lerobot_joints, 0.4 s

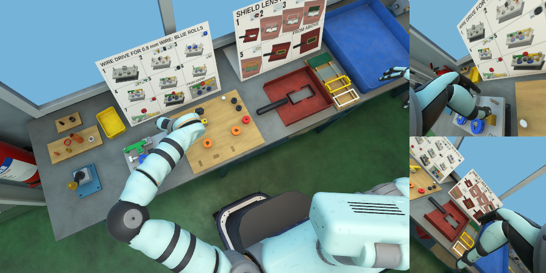R joints -15 97 76 118 147 -125 77, 321 -393 347, 0 0 -100, 100 0 0, 81, tips 13 -10 103, 18 89 104, 3 89 105. L joints 116 64 -105 106 100 -96 141, 560 238 149, 6 0 -100, -72 -69 -4, 22, tips 13 -15 104, 13 -63 106, 6 -37 62. Torso joints 230. Base. Camera 243 240 966, 28 -13 -95, -42 -91 0
{"right_j1.pos": -15.3, "right_j2.pos": 97.1, "right_j3.pos": 75.6, "right_j4.pos": 117.9, "right_j5.pos": 147.2, "right_j6.pos": -124.5, "right_j7.pos": 76.9, "right_grip.pos": 100, "right_thumb_x.pos": 12.6, "right_thumb_y.pos": -10.3, "right_thumb_z.pos": 103.3, "right_index_x.pos": 17.8, "right_index_y.pos": 89.0, "right_index_z.pos": 104.3, "right_middle_x.pos": 3.4, "right_middle_y.pos": 89.5, "right_middle_z.pos": 105.3, "left_j1.pos": 116.2, "left_j2.pos": 64.3, "left_j3.pos": -105.2, "left_j4.pos": 106.0, "left_j5.pos": 100.0, "left_j6.pos": -95.6, "left_j7.pos": 141.0, "left_grip.pos": 28, "left_thumb_x.pos": 12.7, "left_thumb_y.pos": -15.1, "left_thumb_z.pos": 104.4, "left_index_x.pos": 13.1, "left_index_y.pos": -63.3, "left_index_z.pos": 105.7, "left_middle_x.pos": 5.6, "left_middle_y.pos": -36.7, "left_middle_z.pos": 62.0, "t1.pos": 230.3, "forward.pos": 0.0, "left.pos": 0.0, "turn_left.pos": 0.0}

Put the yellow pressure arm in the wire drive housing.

{"right_j1.pos": -15.3, "right_j2.pos": 97.1, "right_j3.pos": 75.6, "right_j4.pos": 117.9, "right_j5.pos": 147.2, "right_j6.pos": -124.5, "right_j7.pos": 76.9, "right_grip.pos": 100, "right_thumb_x.pos": 12.6, "right_thumb_y.pos": -10.2, "right_thumb_z.pos": 103.3, "right_index_x.pos": 17.8, "right_index_y.pos": 89.0, "right_index_z.pos": 104.3, "right_middle_x.pos": 3.4, "right_middle_y.pos": 89.4, "right_middle_z.pos": 105.3, "left_j1.pos": 112.1, "left_j2.pos": 56.2, "left_j3.pos": -96.6, "left_j4.pos": 102.9, "left_j5.pos": 93.7, "left_j6.pos": -85.1, "left_j7.pos": 117.5, "left_grip.pos": 27, "left_thumb_x.pos": 12.3, "left_thumb_y.pos": -15.8, "left_thumb_z.pos": 104.4, "left_index_x.pos": 13.1, "left_index_y.pos": -63.5, "left_index_z.pos": 105.7, "left_middle_x.pos": 5.6, "left_middle_y.pos": -36.9, "left_middle_z.pos": 61.7, "t1.pos": 230.3, "forward.pos": 0.0, "left.pos": 0.1, "turn_left.pos": 0.0}
